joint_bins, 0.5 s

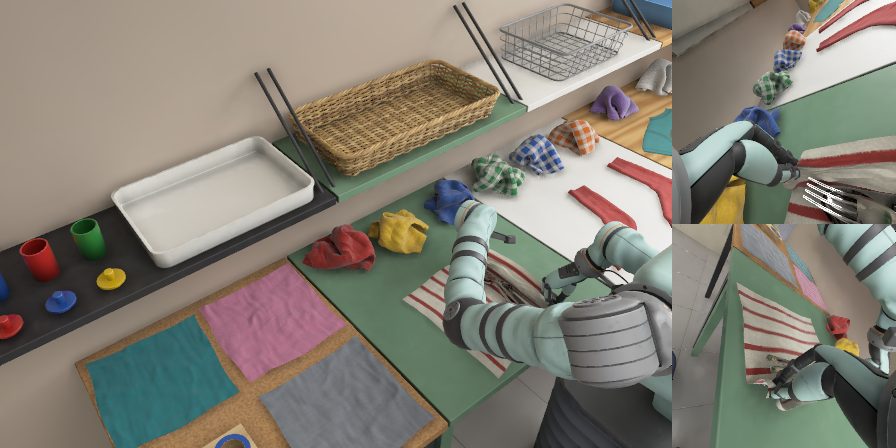R joints 0 11 -27 132 44 -105 20, 320 -92 45, 0 -9 -100, 71 70 -7, 0, tips 13 36 106, 19 46 105, 2 40 106. L joints 55 9 -45 68 54 -64 26, 550 -85 49, 0 -7 -100, -70 71 -5, 0, tips 13 -32 105, 19 -41 105, 4 -40 104. Torso joints 237. Base. Camera -129 776 1028, 63 -43 -65, -58 -81 -4

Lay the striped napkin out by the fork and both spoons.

162 123 84 113 111 70 186 1 128 128 128 128 128 128 128 128 128 111 146 139 146 149 154 103 0 128 128 128 128 128 128 128 128 128 128 128 128 128
